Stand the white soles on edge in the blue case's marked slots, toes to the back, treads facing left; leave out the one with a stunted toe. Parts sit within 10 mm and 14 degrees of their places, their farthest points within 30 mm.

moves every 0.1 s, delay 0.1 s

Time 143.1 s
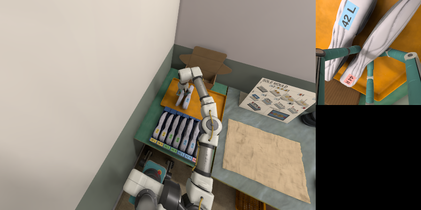C565 R555707377516598510409510541023t500475698i509511696m491511696e567638283

R496449497499500497500
R493436491499501497500
R490432483499500497500
R489439470499498498500
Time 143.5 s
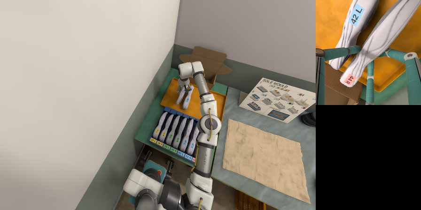C565 R554691376518598509410513541022t500475698i508511696m492511696e563629282

R491451459499493499500
R500469447499482500500
R510483438500470500500
R521493432500456500500
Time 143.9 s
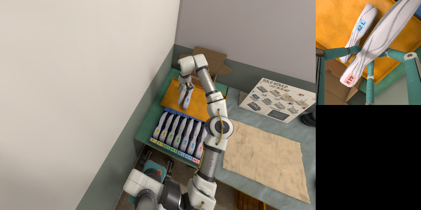C565 R553677363519598511406515531022t500475698i508511696m492511696e580621273

R529497430499444500500
R533498429499437500500
R535499430499433500500
R536500431499431500500
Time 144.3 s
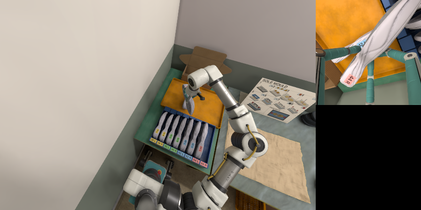C565 R561676342510598520405515472022t500475698i508511696m492511696e606624253

R536499432499431500500
R536499433499431500500
R535499433499431499500e537525436
R535499434499431499500
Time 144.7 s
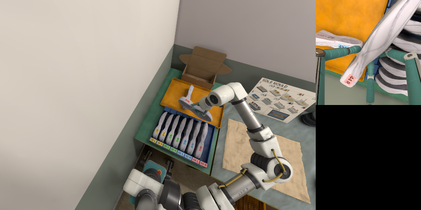C565 R572676321493598521451515414022t500475698i508511696m492511696e622633231

R535498435499430499500
R535498435499430500500
R534499436499430500500
R533499437499432500500
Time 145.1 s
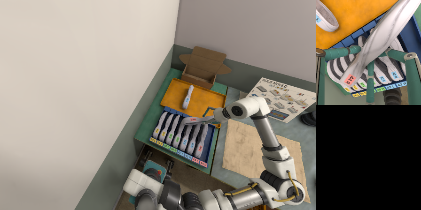C565 R583676299482598510525515404022t500475698i508511696m492511696e629640215

R531498440499435500500e507506464
R526499448500443500500e505500466
R521500457500453500500e503497473
R513505471500469500500
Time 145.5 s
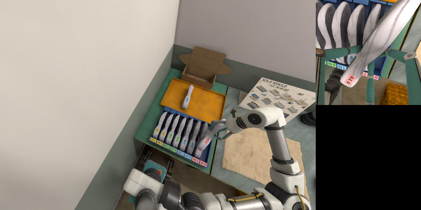C565 R593676280479598496581515443022t500475698i508511696m492511696e631641204

R507509484499482500500
R502509493
hold
hold
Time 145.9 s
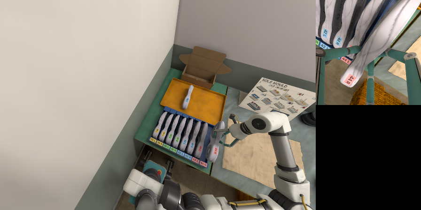C565 R596679274481598491591515462022t500475698i508511696m492511696e631642201

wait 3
R498499500
R498499501
hold
hold
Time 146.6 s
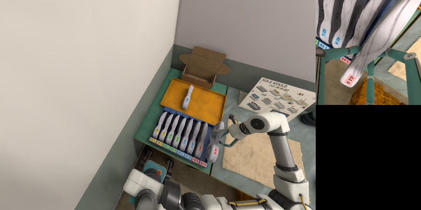C565 R595679274481598491591514462022t500475698i508511696m492511696e631642201

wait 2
R498504499500500499500
R498513499500499497500
R498527499
R498539499500499497500
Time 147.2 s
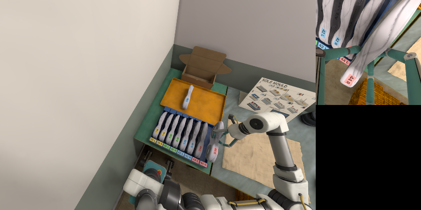C565 R596682274482598491592513462022t500475698i508511696m492511696e631643201

R499548499
R499551499
R499547499
R498539499
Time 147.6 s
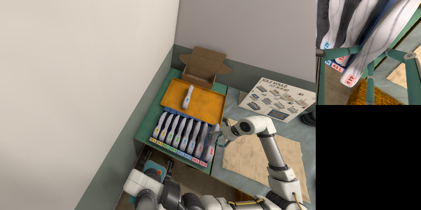C565 R596697274484598490592511463022t500475698i508511696m492511696e632649198

R499527499e500505494
R498518500e500502496
R499509500e500501497
hold
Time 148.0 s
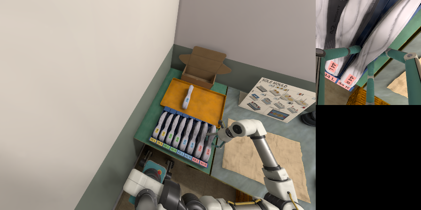C565 R596707274484598490592511463022t500475698i508511696m492511696e632650197

hold
hold
hold
R498497499t500517496i492489496m507490496
Rt500506499i504496500m496497500
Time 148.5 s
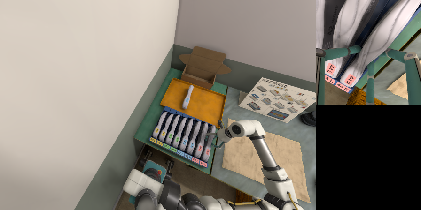C565 R596708274484598491592511463022t500475698i508511696m492511696e632650197

Rt500494501i517504503m482504503
R499497500t500490501i522507504m478507504
R500497499t500489501i523507503m477507503
R501497499t500494500i511504501m489504501
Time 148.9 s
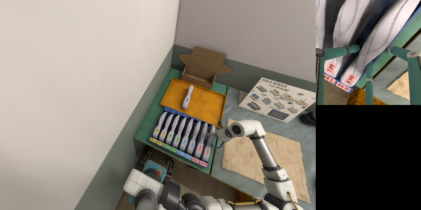C565 R596707274484598491592511463049t500468699i526516699m474516699e632650197

R502497498i503501500m497501500
R502496498t500501500i498500500m502499500
R501492499
R500486499
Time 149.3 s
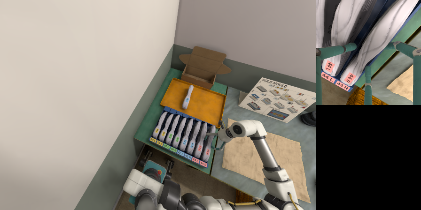C565 R597707274484598491592511463059t500464699i531518700m468518700e632650196

R499474499
R499462499
R498450500
R498443500
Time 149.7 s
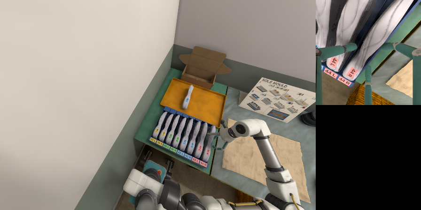C565 R597698273484598491592511463058t500465699i531518700m469517700e632648197

R498442500
R498447499e497478510
R498458499e497478506
R498471499e497481503
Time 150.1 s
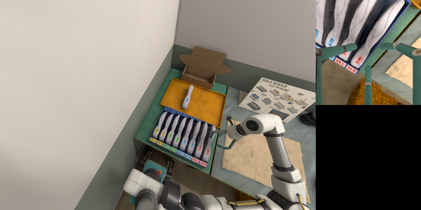C565 R597681274484598491592511463058t500465699i531518700m469517700e631641201

R498483499
hold
hold
hold
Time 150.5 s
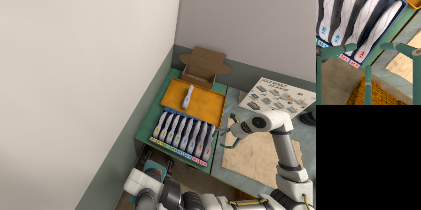C565 R597676275484598491592511463058t500465699i531518700m469517700e631639203

hold
hold
hold
hold
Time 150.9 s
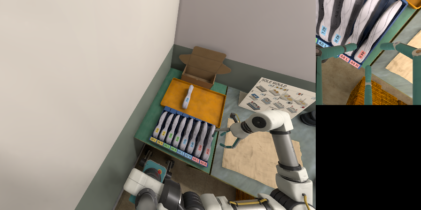C565 R597676274484598491592511463058t500465699i531518700m469517700e631639202

hold
hold
hold
hold
